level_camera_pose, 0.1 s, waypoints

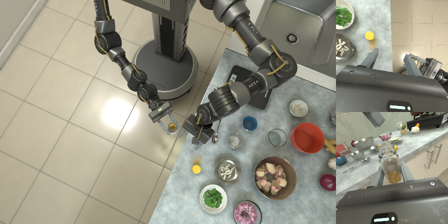R 17 1065 188, 57 14 -81, -82 0 -57, 42. L 84 964 122, -29 89 -36, -78 0 62, 71. Camera 1101, 0 97 25, 100 0 0
R504766297557514419418500443042 L521741280471589464422500562071

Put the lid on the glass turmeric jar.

R504766297557513419418500443035 L525741274471588462421500562067
